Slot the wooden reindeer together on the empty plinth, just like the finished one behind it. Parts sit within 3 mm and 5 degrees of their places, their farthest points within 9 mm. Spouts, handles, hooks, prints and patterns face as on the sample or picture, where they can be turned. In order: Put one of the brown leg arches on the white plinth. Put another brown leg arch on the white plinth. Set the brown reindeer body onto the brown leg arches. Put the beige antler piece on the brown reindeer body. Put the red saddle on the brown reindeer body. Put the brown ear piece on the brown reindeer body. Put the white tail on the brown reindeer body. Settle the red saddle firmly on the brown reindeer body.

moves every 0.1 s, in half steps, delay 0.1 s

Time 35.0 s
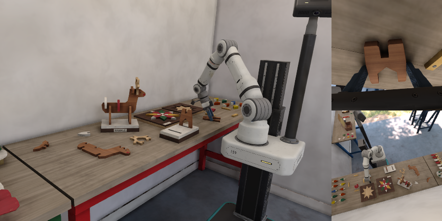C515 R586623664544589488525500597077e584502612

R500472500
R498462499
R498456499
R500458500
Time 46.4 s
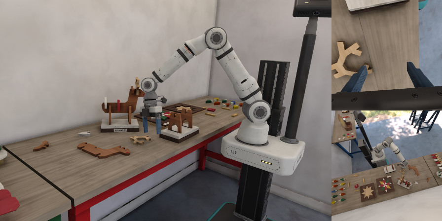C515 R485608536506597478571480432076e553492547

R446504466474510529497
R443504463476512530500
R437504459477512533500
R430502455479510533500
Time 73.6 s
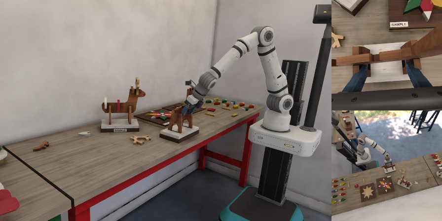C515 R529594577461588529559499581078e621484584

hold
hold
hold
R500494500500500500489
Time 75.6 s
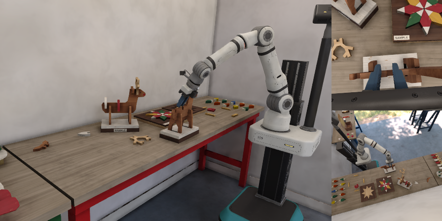C515 R521582578461587529559500581022e621484586

R503528503
R501530503
R501520503
R501518503
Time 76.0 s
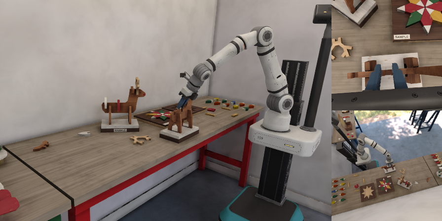C515 R521584579461587529559500581021e620485586

R501518503
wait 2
R499520497
R497522495
R495524494
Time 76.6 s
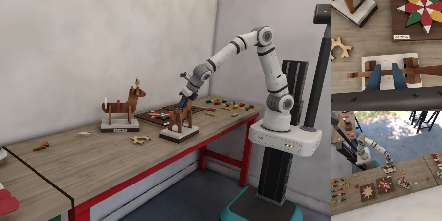C515 R521584579460587529559500581021e620485586

hold
R497518495
R499512496
R499508496
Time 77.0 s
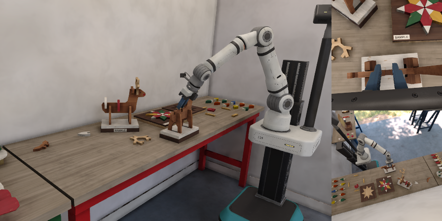C515 R521584579461587530559499581022e620485585

R501504498
hold
hold
R503498499
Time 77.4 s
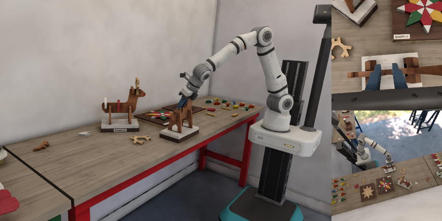C515 R521584578461587529559499581022e620485586

R506492495
R512480489
R518470483502498501500
R514466475504494499500
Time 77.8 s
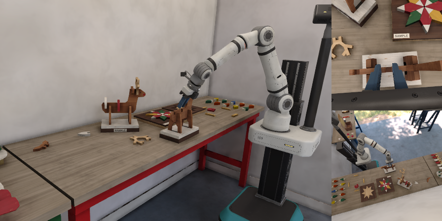C515 R523581577461587529558499581022e623483586

R503470470509490499505
R479478466515482499500
R460488468520474498508
R446496470522470497500
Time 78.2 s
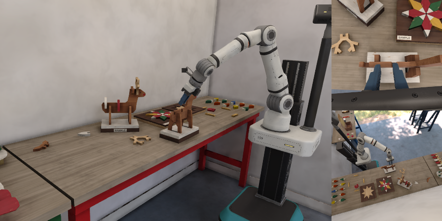C515 R520576570458585533548490587030e622484582

R443500474522468497503
R445504476523468495500
R446508479521466494503
R450512480519466491500
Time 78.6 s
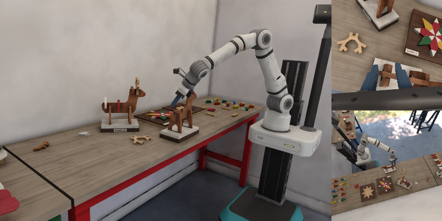C515 R509577565454582535527475593036e614490578

R453514483520466490500
R456516486518468489500
R457520489519468487505
R459520491519468487500
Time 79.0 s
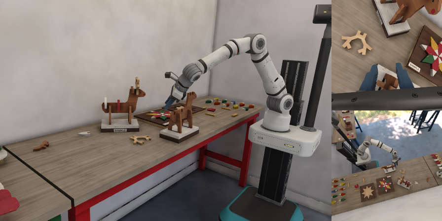C515 R500580562453581535504462592041e607496575

R461522492519466487500
R463522492519468487500
R466524495519468487504
R468524496519468487500
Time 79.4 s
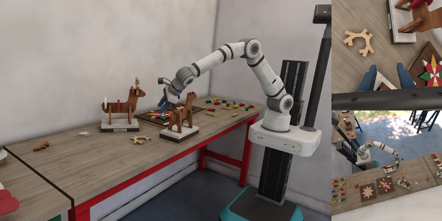C515 R492585561452581535479451584045e600502573

R468524496519468485503
R470522497519468485500
R472524495519468485500
R474522496521470488500
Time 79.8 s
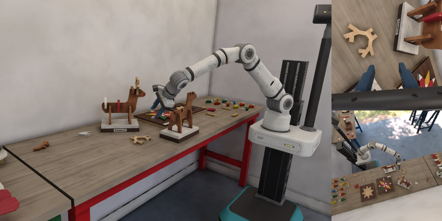C515 R486590560453581535456444570048e595508572

R474520496521470488504
R476520497523468488500
R478518497523468488500
R480518496523470488500
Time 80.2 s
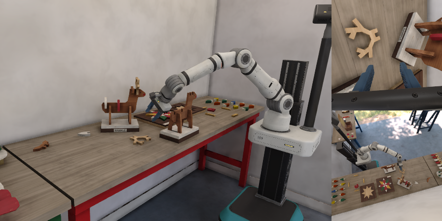C515 R481594559452579537438439549052e590514570

R480518496523470488500
R480516496522470490500
R482514496522468490503
R482514496523468488500
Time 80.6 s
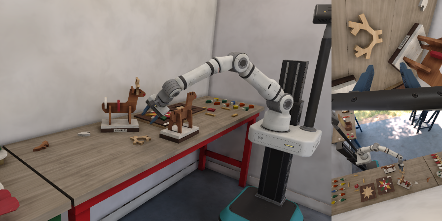C515 R477597558450577539425439525055e588519568

R484514497523470488500
R484514497523470488500
R484512497522468490500
R484512497522468490500
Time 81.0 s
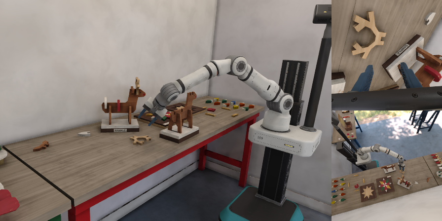C515 R474600558448575540418443498055e586523567

R486514498522470490500
R486512498523470488500
R486510498523470488500
R486510498522470490500
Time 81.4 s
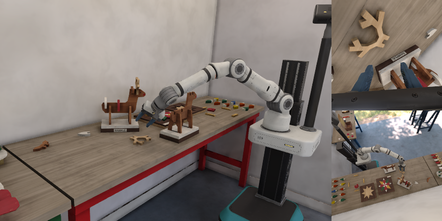C515 R471603557445573540417452472055e584526567

R487512496522468490500
R489512496522468490500
R488510498524470491500
R488512498524470491500
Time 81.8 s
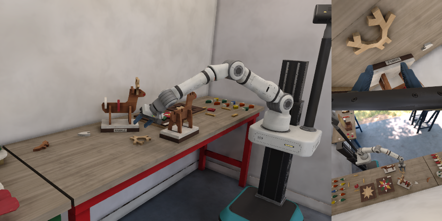C515 R469605557441571539422464448055e583528566

R487512496525470489500
R489512496523470488500
R489510496523470488500
R490510497524470491500
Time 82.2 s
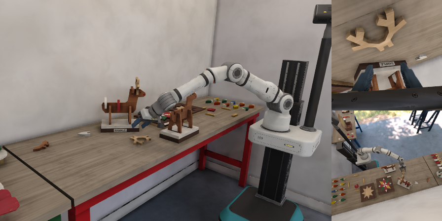C515 R466608556439569538433480428055e582531566

R490510497524470491500
R490512497522472490500
R490508497519476491500
R494506498514482494500
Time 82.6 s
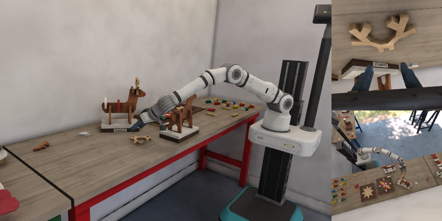C515 R464610555436568536449498414055e581533566

R497504497509488497500
hold
hold
hold
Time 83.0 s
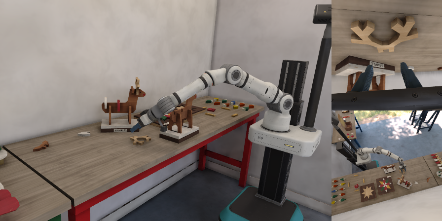C515 R464610555435567536452501412055e581533566

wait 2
R497508503
R492518506
R487534507499498502500
R486544506
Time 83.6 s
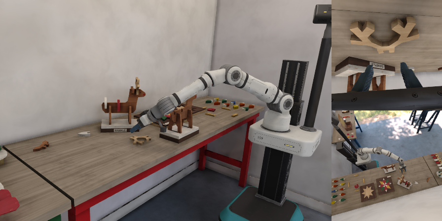C515 R463613556435567536452501412055e580536566

R490544505
R495540503
R498526499
R500516500
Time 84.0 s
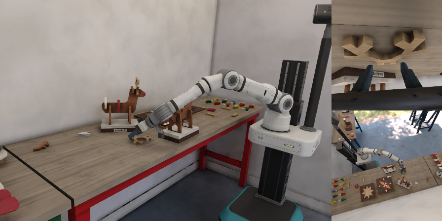C515 R461621556434567535453500412055e577541566

R500504500
hold
hold
R500498500500500500460
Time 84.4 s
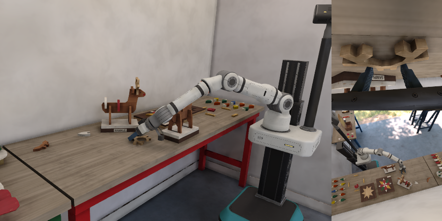C515 R461622556434567535453500412055e577541566

R500500500500500500460
R500500500500500500460
R500500500500500500460
R500498500500500500460
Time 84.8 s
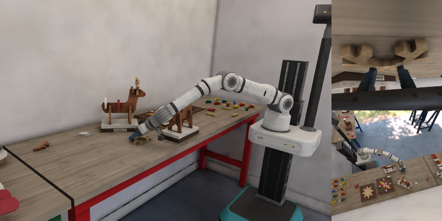C515 R461623556434567535453500412038e577542566

hold
R500496500
R500494500
R500484500
R502474501
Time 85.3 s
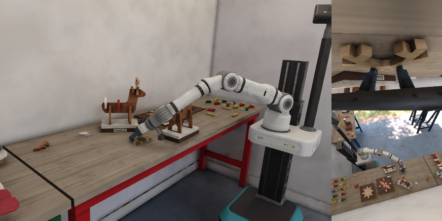C515 R461622556434567535453500412037e578541566

R502462501
R502456501
R500460500
R500470500
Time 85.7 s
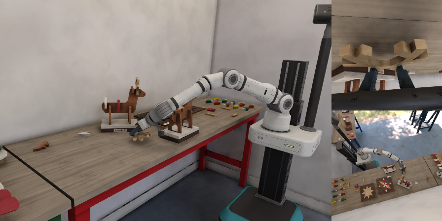C515 R461614556434567535453500412037e579536567

R500484500
R500490500
hold
hold
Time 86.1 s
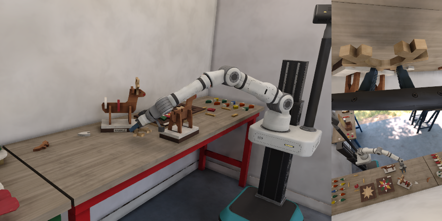C515 R461611556434567535453500412037e580535567

hold
R503496503496504499500
R508490509490506499500
R514478515482512496500
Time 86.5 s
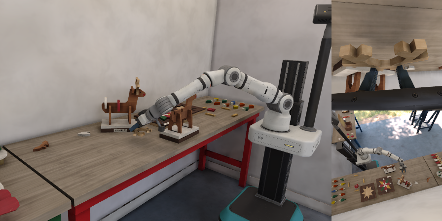C515 R461610557435568535451498413037e580534567

R521470519477516495500
R524462522472520495500
R528460524468522494500
R533456523466522494500
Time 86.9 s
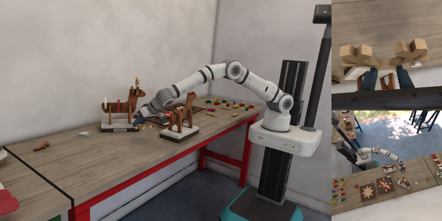C515 R466604561441576529440484421037e583525572

R535454522466522494500
R537454522466522494500
R538452520464522493500
R540450521464522493500
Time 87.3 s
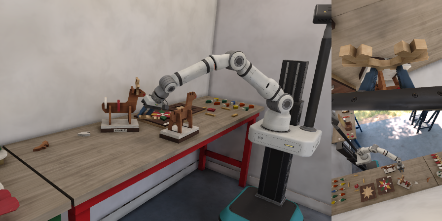C515 R473595565448584519428470437037e588514578

R543448522466522494500
R547448523466522494500
R549448524466522494500
R550448526466522494500
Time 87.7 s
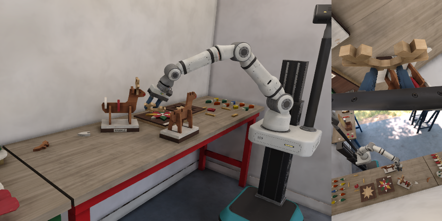C515 R482584570454588506419460457037e596502585

R552448527466524494500
R556448528466524494500
R556448528469524492500
R556450528469526490500
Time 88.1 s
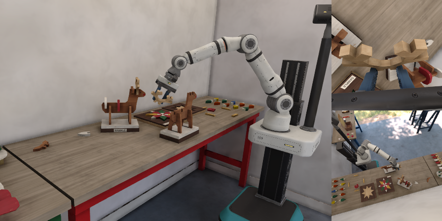C515 R493574575457590493412456481037e606492592

R557452526469526490500
R557454526469526490500
R559454525469524490500
R558458523468524488500
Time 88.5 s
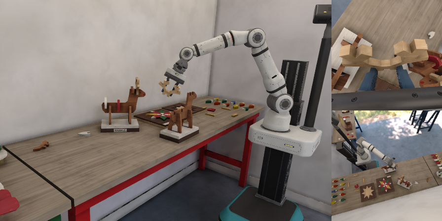C515 R504564580460590481408461506037e617485597

R558462523468524488500
R558466523468524488500
R560470523468522488500
R559476525468522488500
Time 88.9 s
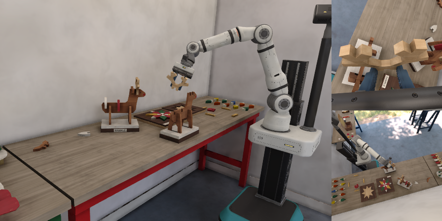C515 R518557586463586466409474532037e627480602

R560484529468522488500
R561494532468522488500
R564506537468520490500
R563518541469520492500
